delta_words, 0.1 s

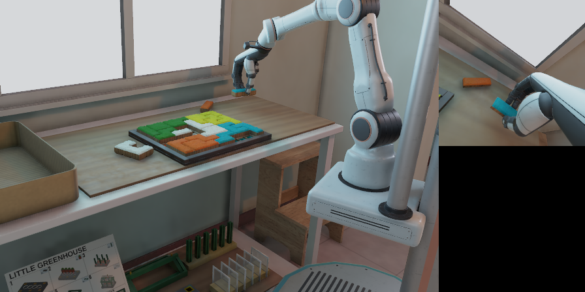R 123 465 1832, 0 100 1, -55 -1 84, 28, tips 22 41 177, 34 91 178, 9 90 178, -14 60 80, -31 60 72. Base. Camera 570, 2 37 93, 100 -4 0

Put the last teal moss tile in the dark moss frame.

R left 3 near 55 tipnear 1 ccw 2 close 15t502521494i499491497m500488495r500500500l501500500 B500500500
